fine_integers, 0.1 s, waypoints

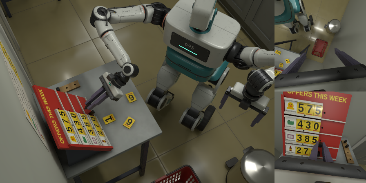R 620 -243 140, 72 -39 -57, -48 -88 0, 16. L 376 339 311, 0 0 -100, 0 100 0, 128. Camera 1073 293 1464, -42 -26 -87, -56 83 2
62027,-24323,14022,25174,-6456,13180,1625,37597,33857,31123,0,-31415,2,12800

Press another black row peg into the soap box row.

63366,-25132,13016,25168,-6462,13175,25,37618,33831,31122,40,-31416,0,12800
